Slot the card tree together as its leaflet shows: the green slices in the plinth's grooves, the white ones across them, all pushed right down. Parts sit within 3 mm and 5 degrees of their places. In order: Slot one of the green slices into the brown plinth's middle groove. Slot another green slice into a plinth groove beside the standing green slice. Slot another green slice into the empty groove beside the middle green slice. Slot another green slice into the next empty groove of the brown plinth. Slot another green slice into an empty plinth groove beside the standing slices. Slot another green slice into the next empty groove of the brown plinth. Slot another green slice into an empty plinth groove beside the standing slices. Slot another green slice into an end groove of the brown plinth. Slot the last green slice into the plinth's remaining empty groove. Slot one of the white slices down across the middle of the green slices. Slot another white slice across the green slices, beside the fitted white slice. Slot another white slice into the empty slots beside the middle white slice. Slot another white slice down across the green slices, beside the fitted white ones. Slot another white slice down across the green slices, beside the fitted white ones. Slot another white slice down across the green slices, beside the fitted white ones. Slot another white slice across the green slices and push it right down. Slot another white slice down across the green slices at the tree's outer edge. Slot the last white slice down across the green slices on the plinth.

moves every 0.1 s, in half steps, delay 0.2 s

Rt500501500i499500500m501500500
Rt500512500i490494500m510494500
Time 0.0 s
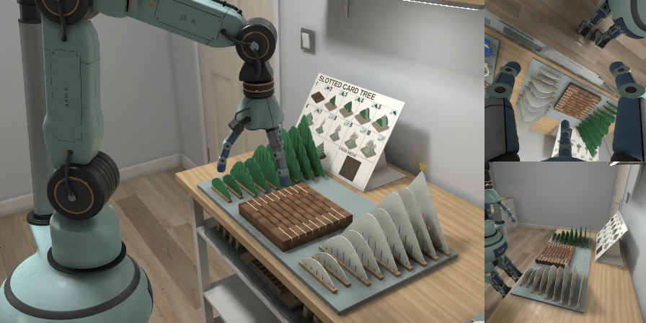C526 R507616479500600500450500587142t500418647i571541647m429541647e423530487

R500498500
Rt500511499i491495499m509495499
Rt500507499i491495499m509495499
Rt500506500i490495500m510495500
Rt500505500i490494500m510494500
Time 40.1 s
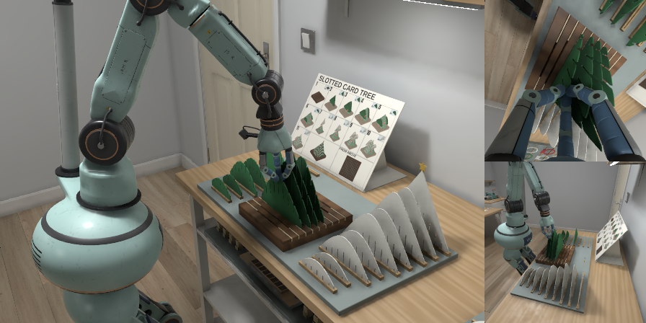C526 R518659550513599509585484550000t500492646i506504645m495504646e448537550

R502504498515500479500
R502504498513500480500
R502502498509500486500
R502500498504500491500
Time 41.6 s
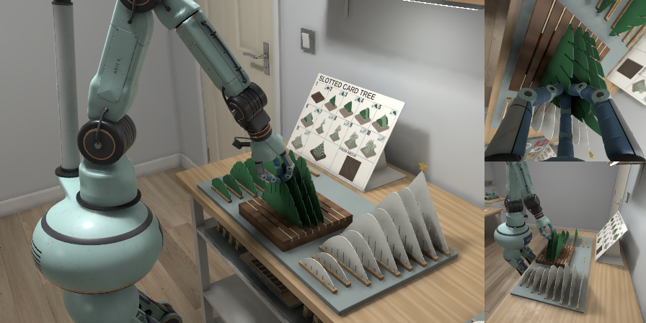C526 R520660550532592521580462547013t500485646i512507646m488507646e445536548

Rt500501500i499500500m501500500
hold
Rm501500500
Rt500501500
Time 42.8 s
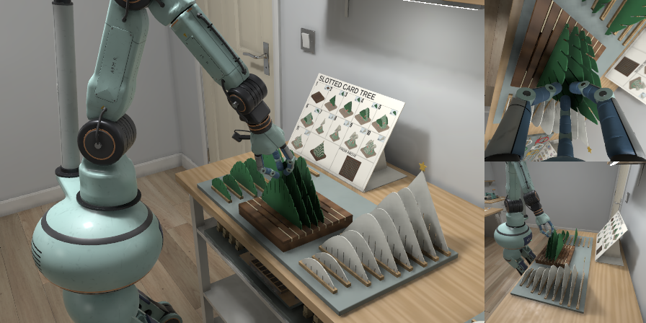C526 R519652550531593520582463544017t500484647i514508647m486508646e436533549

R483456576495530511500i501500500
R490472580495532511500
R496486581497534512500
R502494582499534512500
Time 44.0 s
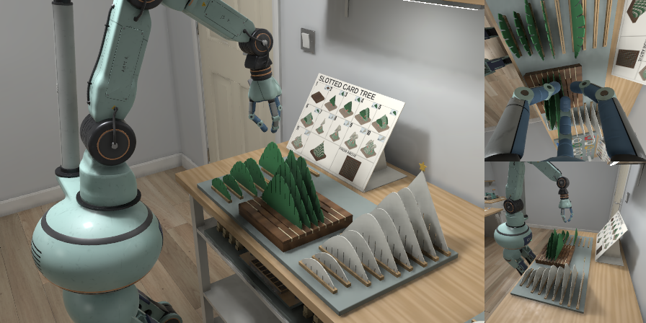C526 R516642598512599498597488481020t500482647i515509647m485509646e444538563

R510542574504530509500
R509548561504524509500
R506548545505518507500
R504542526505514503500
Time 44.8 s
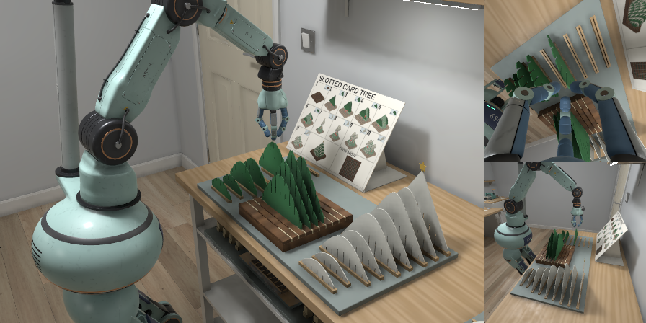C526 R518658620500600500587500451020t500482647i515509647m485509646e458549577

hold
R502516500
R502532500t500505500i496498500m504498500
R500536500
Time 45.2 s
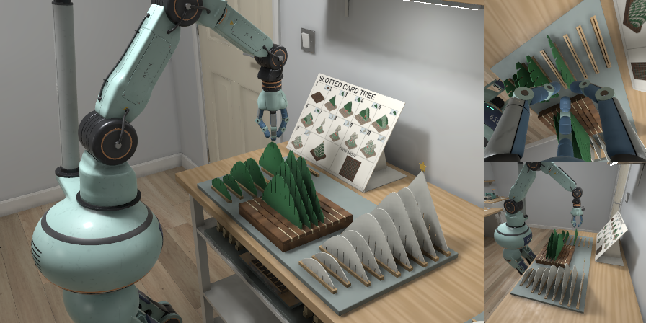C526 R518658620501600500587500451020t500482647i515509647m485509646e459550577

R500528500t500505500i495498500m504498500
R500516500t500505500i495497500m504497500
R500506500t500505500i495497500m504497500
Rt500505500i495497500m504497500
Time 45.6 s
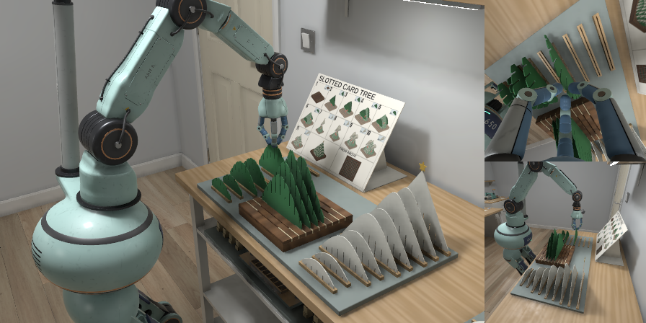C526 R519665620500600500587500451011t500488647i511507647m488507646e461552579

Rt500501500i499499500m504497500
Rm505498500
R500498500m505498500
R500484500t500511495i486492492m510495493
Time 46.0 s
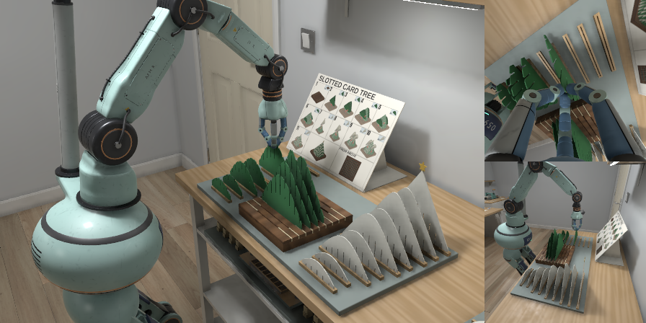C526 R519665620501600500587500451004t500491647i509506648m492504647e461552579

R501468496t500519489i476486483m520489484
R508450475t500525484i469483475m527485475
R519440451t500523485m526485477
R529446427498500502500
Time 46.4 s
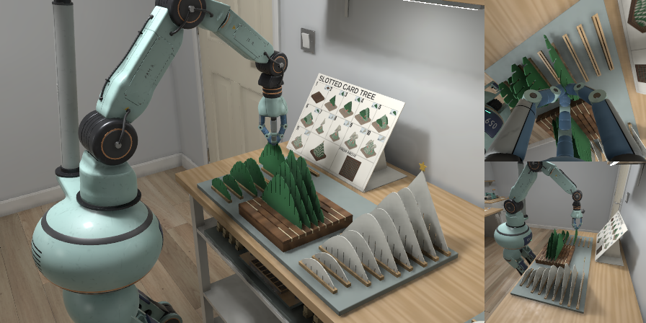C526 R519661619501600500587500451000t500493646i508505647m494503646e459549576

R536458414
R541472409500500502500
R542484405i472483476
R543492401498498502500
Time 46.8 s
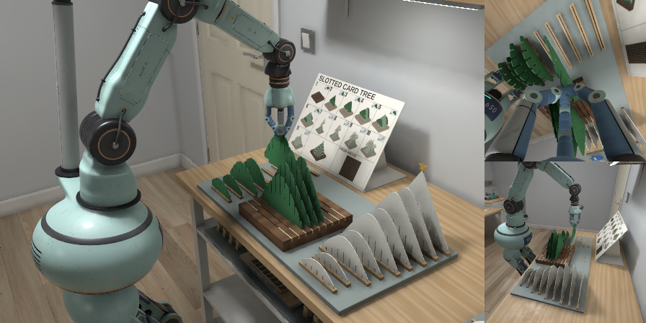C526 R525650602500600500587500451000t500494646i507505647m494503646e458545567

R541500401
R537508402498500502500
R532512405498500502500
R525516417498500502500
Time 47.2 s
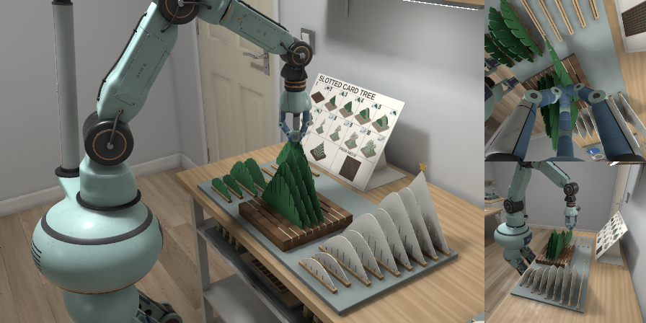C526 R534649581499600500588501452000t500494646i507505647m494503646e462546561

R517518436
R508522457
R502524472
R501514488
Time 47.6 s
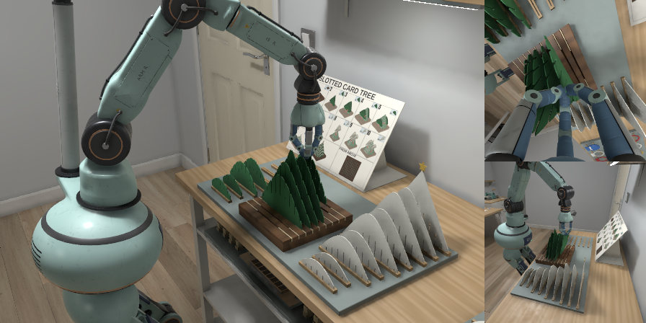C526 R539652564497600499587502452000t500494646i507505647m494503646e466548556

R501504496
hold
hold
R502504502500498500500
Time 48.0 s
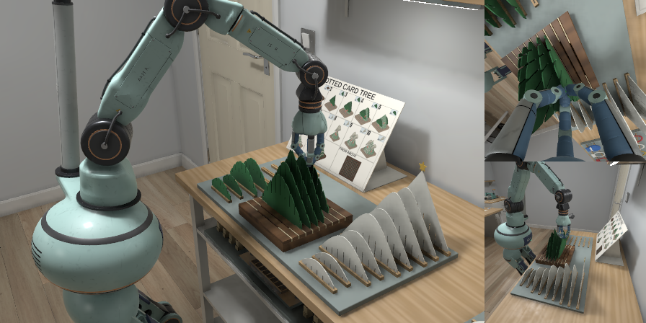C526 R539655561498600499587501452000t500494646i507505647m494503646e466548555

R501510504
R502516502
R500518500500500502500
R500512500496500509500
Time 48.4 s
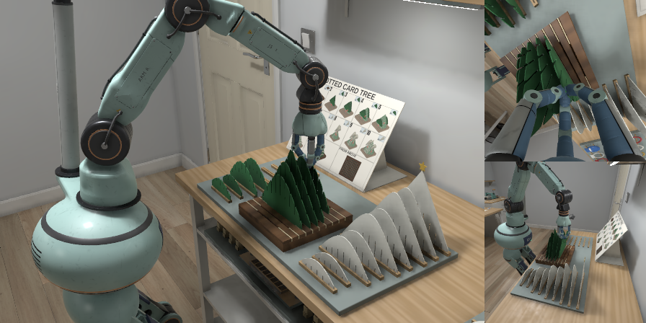C526 R540657562498600499588501452000t500494646i507505647m494503646e467549556

R500504500490500516500
R502504500486500524500
R502504500486500527500
R502504500486500527500i472483477
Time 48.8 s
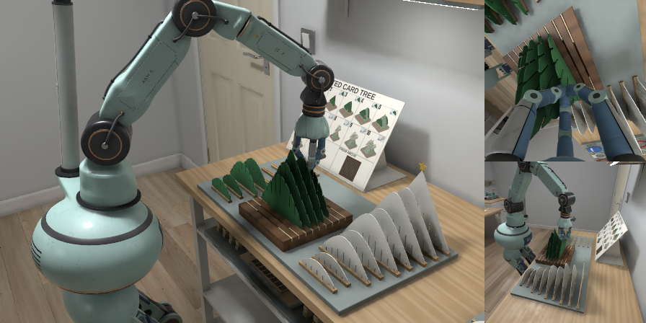C526 R539659562486599492587509452000t500494646i507505646m494503646e473554557

R502504498486500526500m526486478
R500504500489500522500
R500504500490500516500
R498504500494500509500i471483476
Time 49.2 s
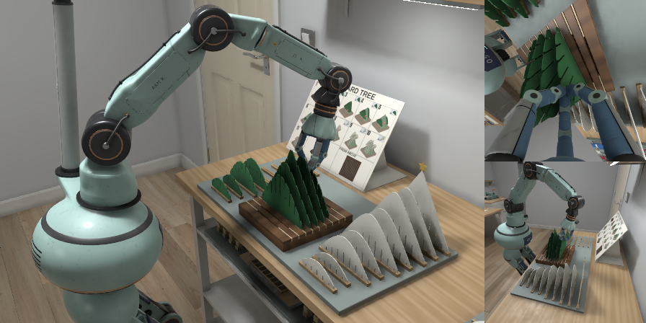C526 R539659561468593483585520451000t500494646i508504646m494502646e482564560

hold
hold
hold
Rt500520487i474485480m523488481
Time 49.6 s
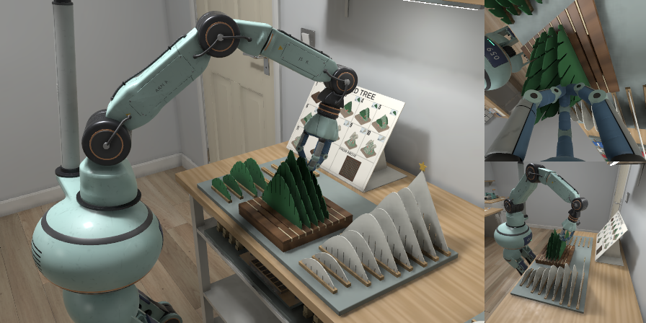C526 R539659561465592481584521450000t500493646i508505646m494502646e483566561

R498502500t500509493i485492489m512494490
Rt500496499i500500498m498502499
Rt500492500i505503500m493505501
Rt500491501i506504501m492506501
